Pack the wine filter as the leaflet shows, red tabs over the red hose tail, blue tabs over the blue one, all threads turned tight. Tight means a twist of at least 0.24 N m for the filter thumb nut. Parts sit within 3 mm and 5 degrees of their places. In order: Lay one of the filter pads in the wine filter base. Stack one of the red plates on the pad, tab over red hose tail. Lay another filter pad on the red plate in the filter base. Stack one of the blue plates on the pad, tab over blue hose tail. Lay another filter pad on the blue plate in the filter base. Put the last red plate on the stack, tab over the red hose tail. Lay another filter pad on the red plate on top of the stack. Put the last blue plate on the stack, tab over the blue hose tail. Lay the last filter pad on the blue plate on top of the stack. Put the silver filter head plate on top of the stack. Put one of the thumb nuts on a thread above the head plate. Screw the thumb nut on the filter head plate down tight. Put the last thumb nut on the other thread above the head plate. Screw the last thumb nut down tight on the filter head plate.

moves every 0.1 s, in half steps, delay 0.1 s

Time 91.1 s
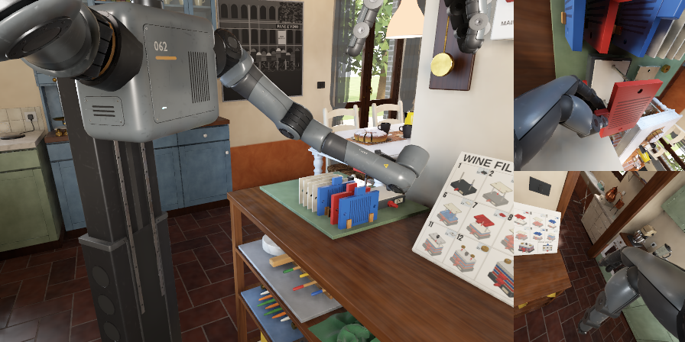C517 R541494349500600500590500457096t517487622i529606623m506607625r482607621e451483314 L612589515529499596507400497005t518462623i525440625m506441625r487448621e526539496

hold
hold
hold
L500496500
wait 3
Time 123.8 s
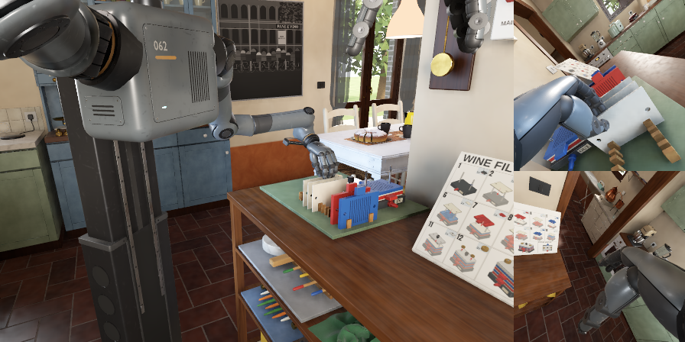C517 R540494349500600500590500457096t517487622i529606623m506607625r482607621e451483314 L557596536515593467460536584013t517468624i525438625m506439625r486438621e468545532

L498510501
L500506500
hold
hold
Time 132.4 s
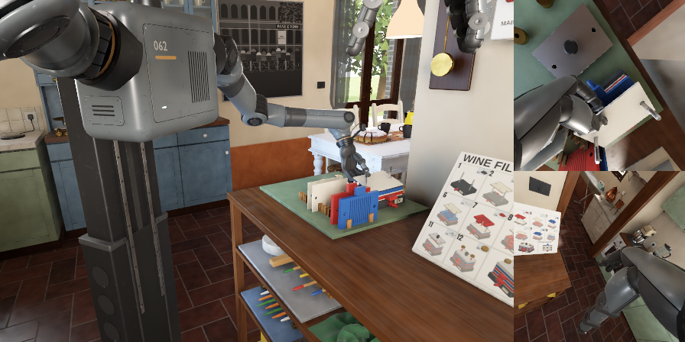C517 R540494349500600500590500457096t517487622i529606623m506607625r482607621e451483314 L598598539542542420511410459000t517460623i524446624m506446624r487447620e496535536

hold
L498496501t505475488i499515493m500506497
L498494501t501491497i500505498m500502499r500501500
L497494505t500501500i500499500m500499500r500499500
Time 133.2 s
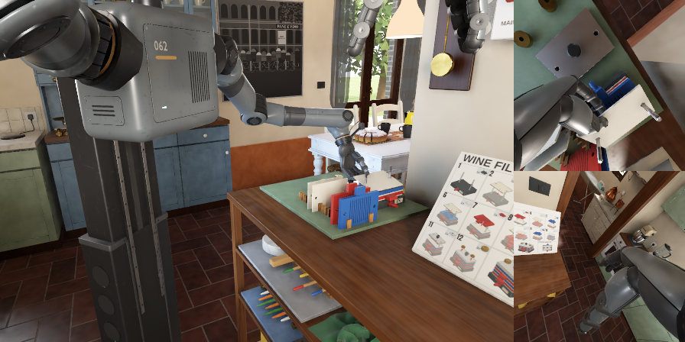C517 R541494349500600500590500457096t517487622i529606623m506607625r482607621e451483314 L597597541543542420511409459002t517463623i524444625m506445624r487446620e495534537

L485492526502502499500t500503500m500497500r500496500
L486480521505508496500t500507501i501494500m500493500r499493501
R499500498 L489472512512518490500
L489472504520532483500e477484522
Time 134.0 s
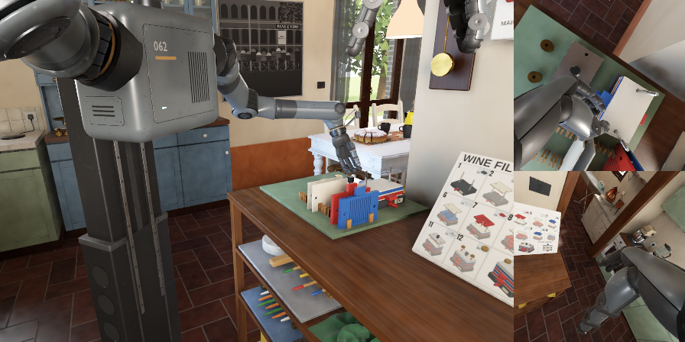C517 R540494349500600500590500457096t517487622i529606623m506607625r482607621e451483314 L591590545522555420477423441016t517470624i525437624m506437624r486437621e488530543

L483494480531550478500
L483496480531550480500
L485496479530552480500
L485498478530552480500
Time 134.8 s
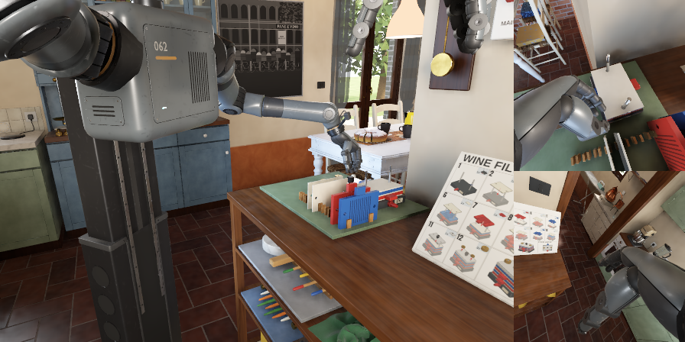C517 R540494349500600500590500457096t517487622i529606623m506607625r482607621e451483314 L582589537491586450416467458017t517470624i525437625m506437624r486436621e476526547

L485496471531550480500
L484496469532550482500
L484498469532550482500
L484498469532550482500
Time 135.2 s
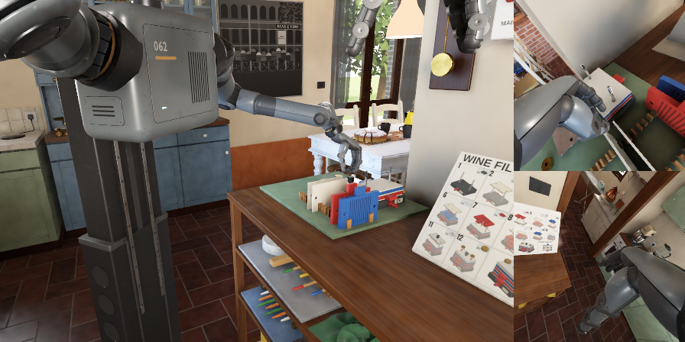C517 R540494349500600500590500457096t517487622i529606623m506607625r482607621e451483314 L579589531491597477402488487017t517470624i525437625m506437624r486436621e472522550

L486496467531550480500
L484494463531550480500
L484492461531550480500
L485492459533548479500
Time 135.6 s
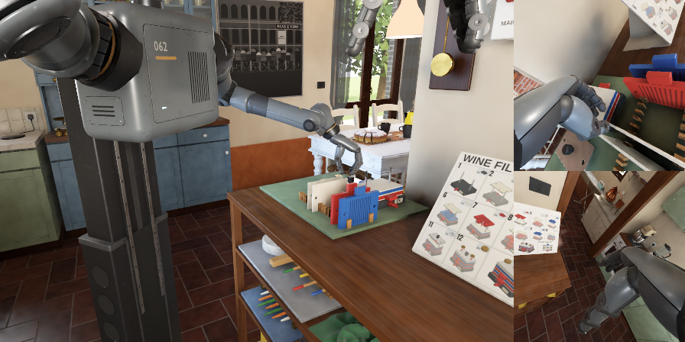C517 R540494349500600500590500457096t517487622i529606623m506607625r482607621e451483314 L576588525503600503403502524017t517470624i525437625m506437624r486436621e468518552

L486492456533548479500
L487490452533548477500
L486488450532548475500
L485486446532548475500
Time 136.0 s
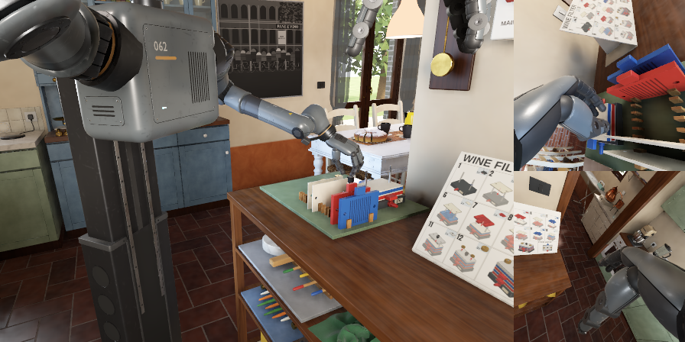C517 R540494349500600500590500457096t517487622i529606623m506607625r482607621e451483314 L574585516525594524419507558017t517470624i525437625m506437624r486436621e465517552

L485486440532548475500
L486488433531546472500
L486492433527542473500
L487504445521532479500
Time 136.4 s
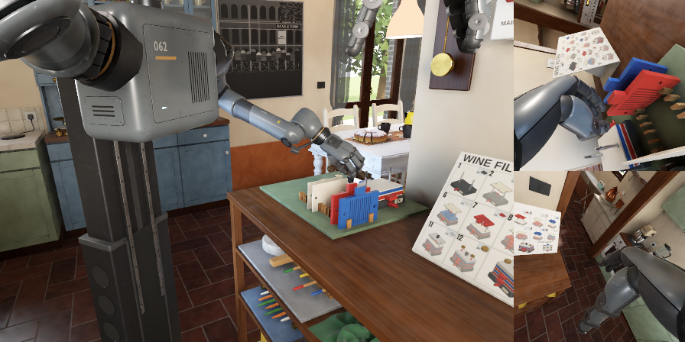C517 R540494349500600500590500457096t517487622i529606623m506607625r482607621e451483314 L571582503553579532445503584017t517470624i525437625m506437624r486436621e461519551

L492514461514522485500
L496514480506512492500
L498506494
hold
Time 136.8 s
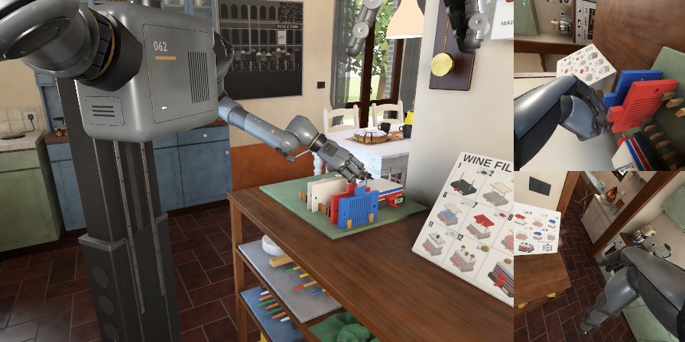C517 R540494349500600500590500457096t517487622i529606623m506607625r482607621e451483314 L570584495564571530458500591017t517470624i525437625m506437624r486436621e459524548

L500500500
hold
L501502497
L501506496
L499510498
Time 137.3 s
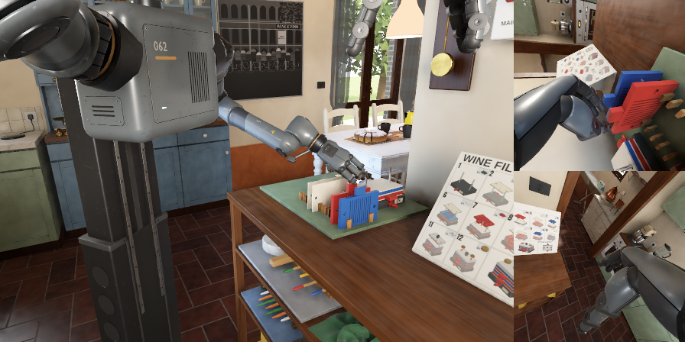C517 R540494349500600500590500457096t517487622i529606623m506607625r482607621e451483314 L570584495564571530458500591017t517470624i525437625m506437624r486436621e459524548

L500510500
L501510502
L500510500
L500510500
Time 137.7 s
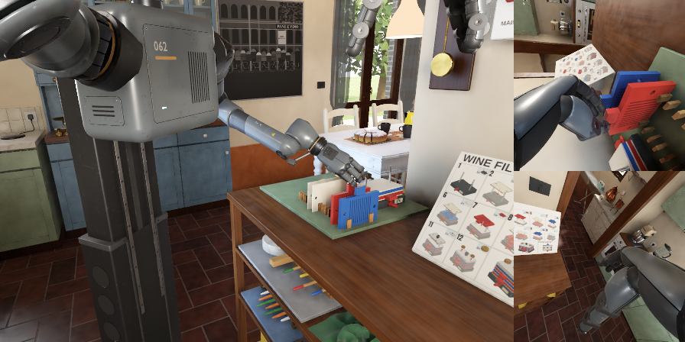C517 R540494349500600500590500457096t517487622i529606623m506607625r482607621e451483314 L570586495564571530458500591017t517470624i525437625m506437624r486436621e459526547

L500510500
L498510501
L497508503
L497506505
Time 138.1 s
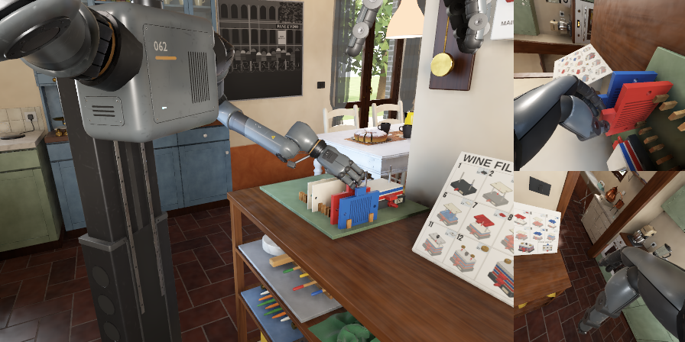C517 R540494349500600500590500457096t517487622i529606623m506607625r482607621e451483314 L570589495564571530458500591016t517470624i525437624m506437624r486436621e458527546

L498506507
L498506507
L497508505
L498510501
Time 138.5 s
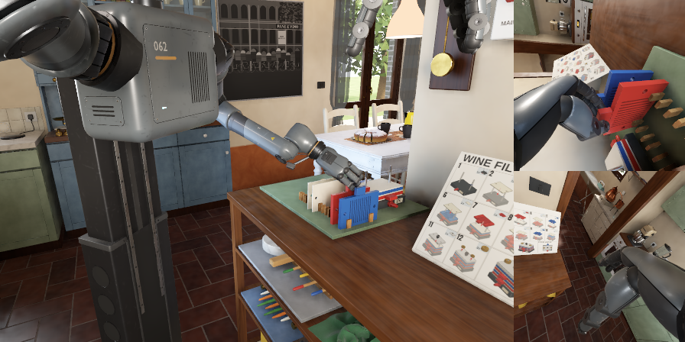C517 R540494349500600500590500457096t517487622i529606623m506607625r482607621e451483314 L570590496564571530458500591017t517470624i525437625m506437624r486436621e457527546

L500510500
hold
hold
L499500498
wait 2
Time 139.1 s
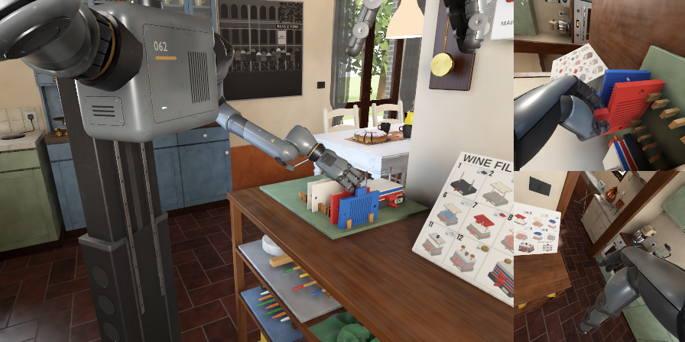C517 R540494349500600500590500457096t517487622i529606623m506607625r482607621e451483314 L570592496564571530458500591017t517470624i525437625m506437624r486436621e457529545

hold
Lt500495500i500504500m500504500r500505500
hold
Lt500495500i500505500m500504500r500505500
Lt500495500m500504500r500505500
L501500502t500493498i500504499m500501500
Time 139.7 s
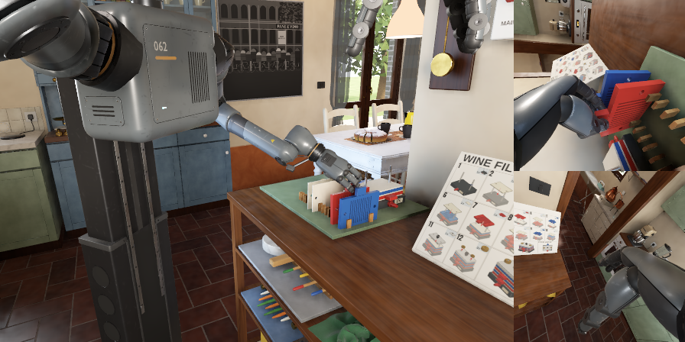C517 R540494349500600500590500457096t517487622i529606623m506607625r482607621e451483314 L570592496564571530458500591010t517466624i525439625m506440624r486441621e457529545

Lt502480492i499511496m500505498
Lt504468484i499518492m500508495
Lt505466483i498520491m500510495
L500500500t505467483i498522490m500512495r500502500
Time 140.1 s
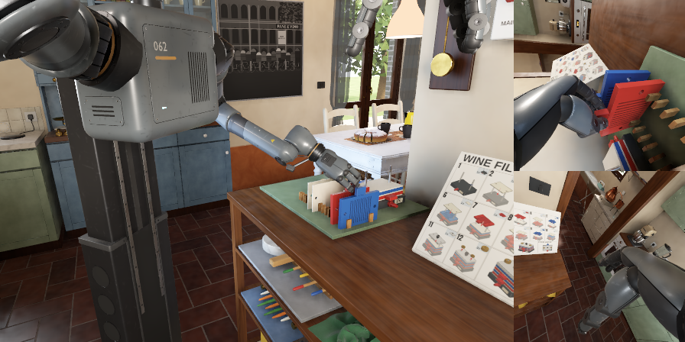C517 R540494349500600500590500457096t517487622i529606623m506607625r482607621e451483314 L570592496564571530458500591006t517463623i525440625m506440624r487444621e457529545

hold
hold
hold
L499492498
L501474496
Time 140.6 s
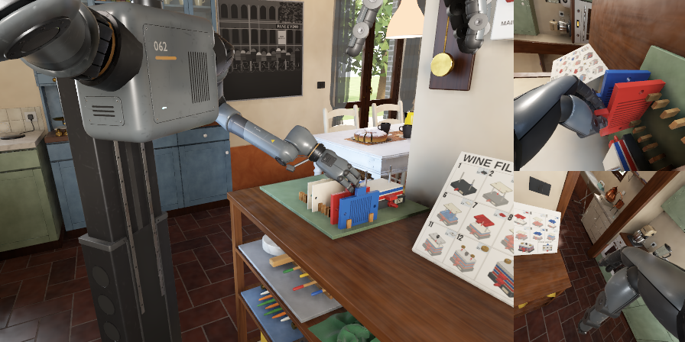C517 R540494349500600500590500457096t517487622i529606623m506607625r482607621e451483314 L570592496564571529458501591006t517462623i525440625m506440625r487446621e457529545

L505452494504500501500
L506434494510500505500
L514430491524502509500
L529438491543504516500
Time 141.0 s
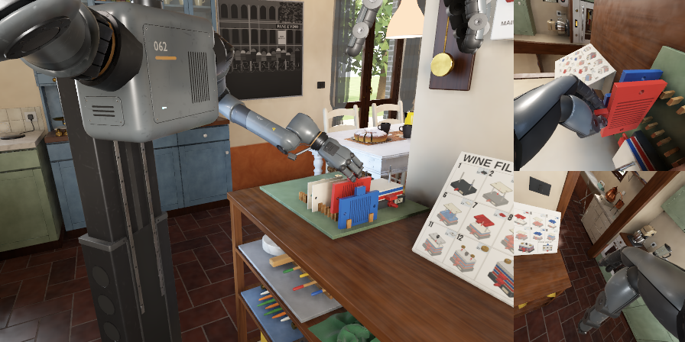C517 R540494349500600500590500457096t517487622i529606623m506607625r482607621e451483314 L571581495563571533458495591005t516462623i525440625m506440625r487446621e461522549

L548450493554506519500t506469484m500513493
L564460497558508520500
L576464508560506519500e640452471
L579470519560502517500e608504458
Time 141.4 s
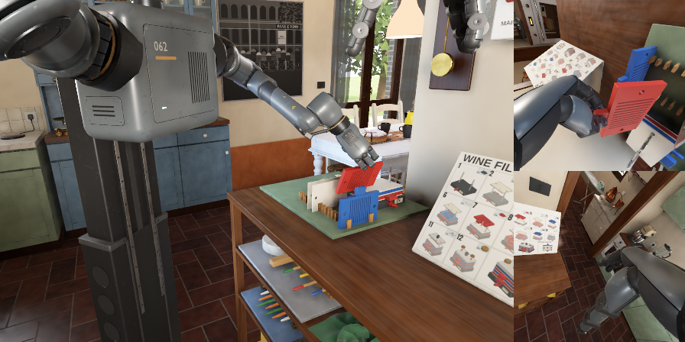C517 R541494349500600500590500457096t517487622i529606623m506607625r482607621e451483314 L582570495556560557466454582005t516462623i525440625m506440625r487446621e490504553

L579480526556500518500e593532448
L580490536557498520500e587544437
L581504546560494523500
L575522552558488526500
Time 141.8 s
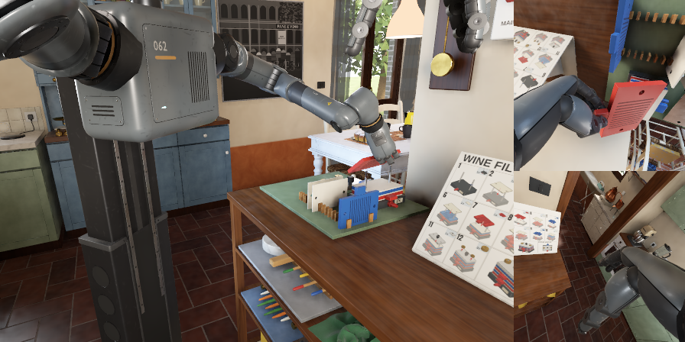C517 R540494349500600500590500457096t517487622i529606623m506607625r482607621e451483314 L599567503548537579475419553005t517462623i525440625m506440624r487446621e512509542

L562540552557486528500
L544558547555486529500
L526564538550488526500
L511558522539494519500
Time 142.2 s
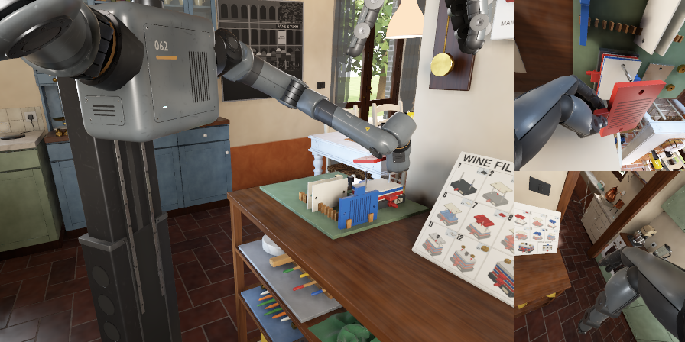C517 R541494349500600500590500457096t517487622i529606623m506607625r482607621e451483314 L611576514533509594491401513005t517462623i525440625m506440624r487446621e526519523

L503542510526498511500
L499522503512500505500
hold
hold
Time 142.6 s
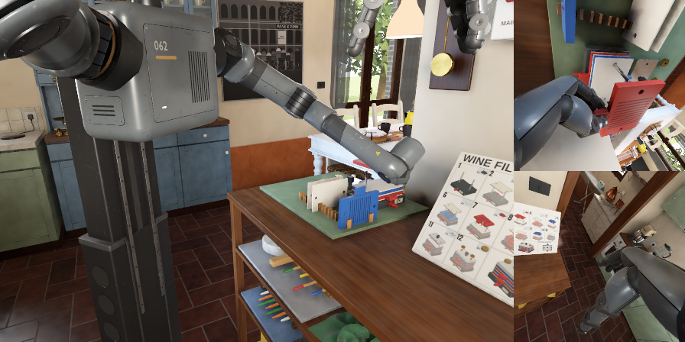C517 R541494349500600500590500457096t517487622i529606623m506607625r482607621e451483314 L612582517531496595498400496005t517462623i525440625m506440624r487446621e531525510

hold
hold
hold
L499502498
hold
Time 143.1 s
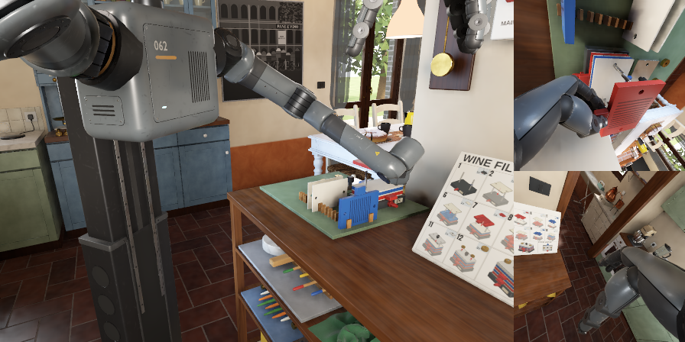C517 R541494349500600500590500457096t517487622i529606623m506607625r482607621e451483314 L612583517531496595498400497005t517462623i525440625m506440624r487446621e530526510

hold
hold
L501504496499500503500
L501510491497500505500
L501512491495500506500
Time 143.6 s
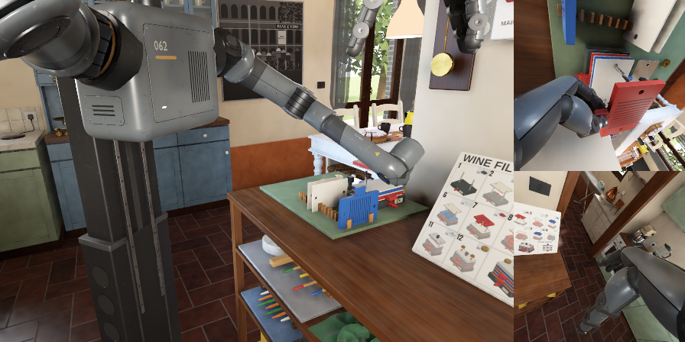C517 R540494349500600500590500457096t517487622i529606623m506607625r482607621e451483314 L612584516531497595499400497005t517462623i525440625m506440624r487446621e531526510

L502510493497500505500
L501510497
L500512500
L500512500
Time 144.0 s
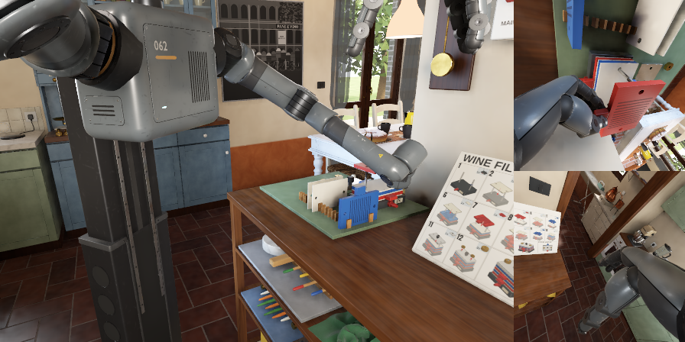C517 R541494349500600500590500457096t517487622i529606623m506607625r482607621e451483314 L612586515531500595502400499005t517462623i525440625m506440624r487446621e531527507

L500510500
Lt506469485m500513494
L497502499
hold
